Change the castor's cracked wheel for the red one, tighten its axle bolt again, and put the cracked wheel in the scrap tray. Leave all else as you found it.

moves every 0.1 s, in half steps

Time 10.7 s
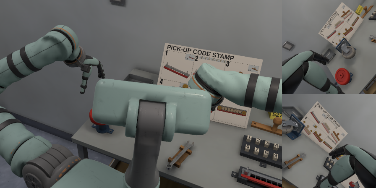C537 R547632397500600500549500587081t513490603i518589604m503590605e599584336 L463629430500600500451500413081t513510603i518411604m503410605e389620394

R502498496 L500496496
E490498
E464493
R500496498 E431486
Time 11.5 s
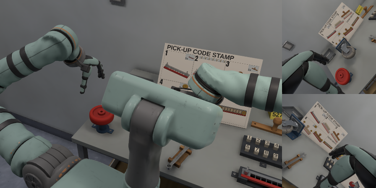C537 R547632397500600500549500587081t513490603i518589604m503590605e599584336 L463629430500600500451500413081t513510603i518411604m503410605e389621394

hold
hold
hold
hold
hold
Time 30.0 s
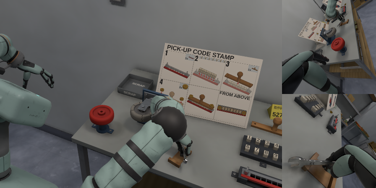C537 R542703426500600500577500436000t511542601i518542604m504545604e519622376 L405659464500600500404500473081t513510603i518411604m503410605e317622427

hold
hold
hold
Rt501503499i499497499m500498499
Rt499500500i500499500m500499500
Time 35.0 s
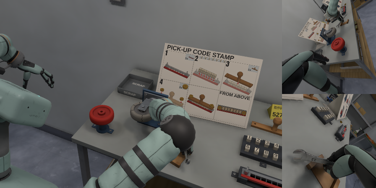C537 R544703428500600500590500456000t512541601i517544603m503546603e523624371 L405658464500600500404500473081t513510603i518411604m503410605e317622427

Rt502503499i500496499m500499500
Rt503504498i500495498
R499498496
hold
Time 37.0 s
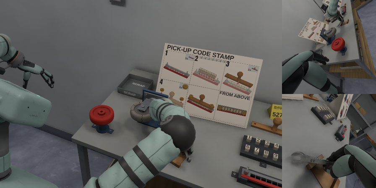C537 R544703428500600500590500456000t513540601i518544604m503546604e524624371 L405659464500600500404500473081t513510603i518411604m503410605e317622427

hold
hold
R499496498t500487504i500507502m500505502
Rt499481503i501514502m500511502
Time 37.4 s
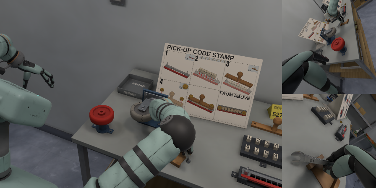C537 R544703428500600500590500456001t513535603i518547605m503549605e523624371 L405659464500600500404500473081t513510603i518411604m503410605e317622427

Rt499481502i501514502m500511501
Ri500509500m500508500
Rt500495500i499503500m500503500
hold
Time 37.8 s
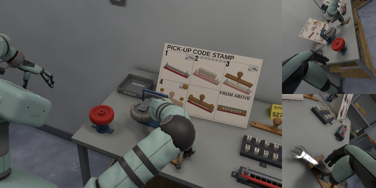C537 R544703428500600500590500456026t512520604i518559606m503558605e523624371 L405659464500600500404500473081t513510603i518411604m503410605e317622427

Rt501500500i499499500
Rt501501500i500499500
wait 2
R497500499500490500500
R497504502500480500500e514518495
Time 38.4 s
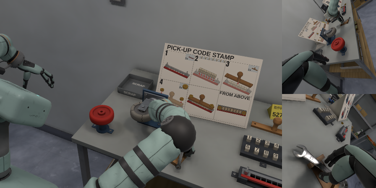C537 R543704428500600500592500461025t513521604i518558606m503558605e524624371 L405659464500600500404500473081t513510603i518411604m503410605e317622427

R498504504500478500500
R498504501500482500500e514518493
R499500498500488500500
R499498498
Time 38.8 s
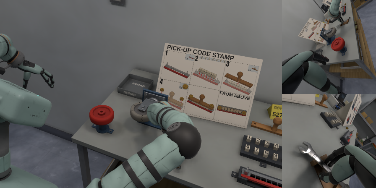C537 R543705429500600500596500472025t513521604i518558606m503558605e527627368 L405658464500600500404500473081t513510603i518411604m503410605e317622427

hold
hold
Rt500502500i500496500m500497500
Rt500504500i500494500m500495500
Rt500504500i500494500m500495500
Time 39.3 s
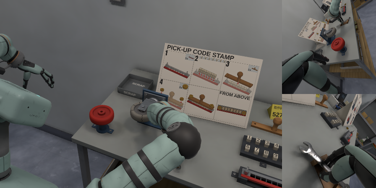C537 R543705429500600500596500472018t513523604i518554606m503555605e527627368 L405659464500600500404500473081t513510603i518411604m503410605e317622427

Rt500504500i500494500m500494500
Rt500504500i500494500m500494500
Ri500493499m500494499
Rt500499500i500497499m500494499
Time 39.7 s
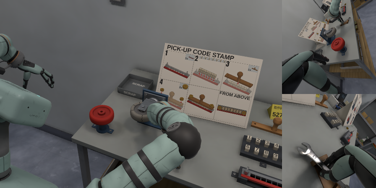C537 R543705429500600500596500472010t513525605i518548606m503548605e527627368 L405659464500600500404500473081t513510603i518411604m503410605e317622427

Rt500504499i500496499m500499499
Rt501511497i499494498m500498499
Rt501517495i499491497m500497498
Rt501514495i499492496
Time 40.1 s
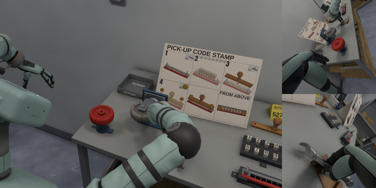C537 R543705429500600500596500472000t513535602i517542604m503545604e527627368 L405659464500600500404500473081t513510603i518411604m503410605e317622427

Ri499491496m501495498
hold
R501490497t502505498i500494498m500498500
R501484497t502506498i500494498
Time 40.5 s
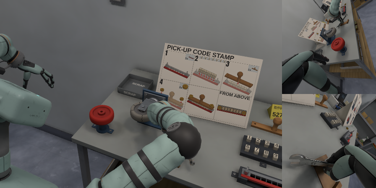C537 R543704429500600500596500472000t512537601i517540604m504543604e527627368 L405659464500600500404500473081t513510603i518411604m503410605e317622427

R499486498m500498499
Rt503507498i499493497
Rm500497499
hold
